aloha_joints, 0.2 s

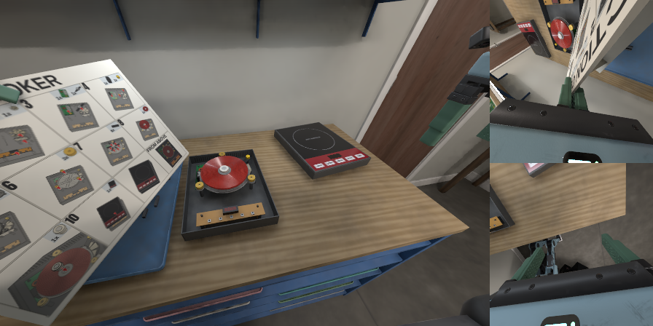R joints 24 128 17 103 130 -92 21, 402 -420 1155, 0 0 -100, 0 -100 0, 110. L joints 122 67 -50 99 -68 87 31, 506 321 1220, 44 -58 -69, 30 82 -49, 3. Torso joints 392. Base. Camera 204 -11 1304, 75 -10 -65, -13 -99 0
[2.127, 1.166, -0.876, 1.721, -1.187, 1.526, 0.534, 0.03, 0.427, 2.236, 0.305, 1.799, 2.266, -1.606, 0.368, 1.00, 0.392, 0.000, 0.000, 0.000]

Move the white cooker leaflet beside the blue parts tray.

[2.128, 1.165, -0.875, 1.722, -1.185, 1.525, 0.537, 0.00, 0.431, 2.232, 0.303, 1.801, 2.264, -1.606, 0.367, 1.00, 0.392, -0.001, 0.004, 0.092]
